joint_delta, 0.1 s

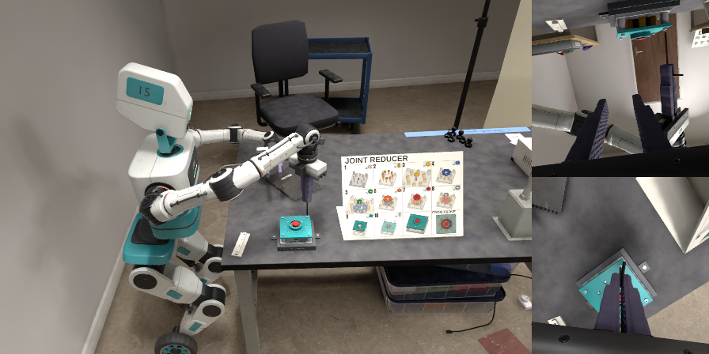R joints 119 19 -104 49 114 -105 -13, 572 -198 145, 0 0 -100, 68 -73 0, 3. L joints 66 41 -60 103 141 -38 118, 461 -54 162, 0 -100 0, 100 0 0, 36. Torso joints 210. Base. Camera 451 -1253 990, -2 82 -57, 100 -2 -6

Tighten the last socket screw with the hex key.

R493504518505483498220497 L499500500500500500498500 T501 B500500500
